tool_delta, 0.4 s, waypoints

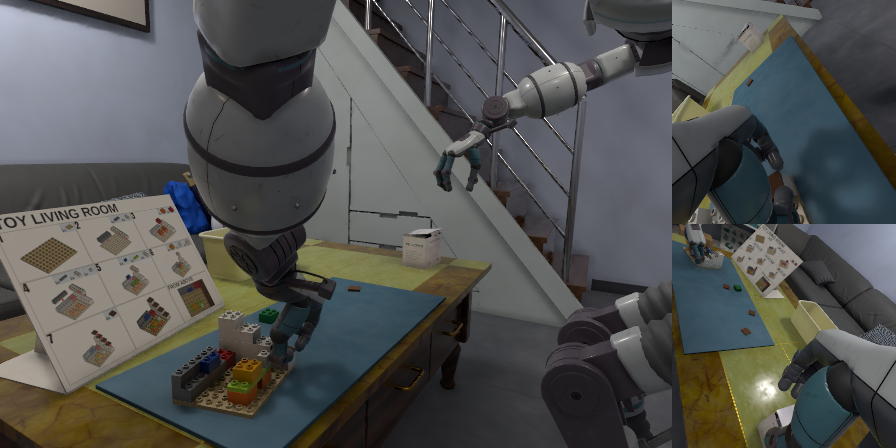R 378 93 1341, 0 100 0, -98 0 -20, 50, tips 22 23 153, 30 93 155, 6 93 154. L -72 334 684, -19 98 9, -36 1 -93, 13, tips 25 -36 133, 26 -82 136, 9 -55 81. Camera 369, 0 16 99, 100 -1 0

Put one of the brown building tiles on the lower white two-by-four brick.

R500500500500500500499t500500500i500500500m500500500 L501499498500500500501t500501500i500499500m500499500
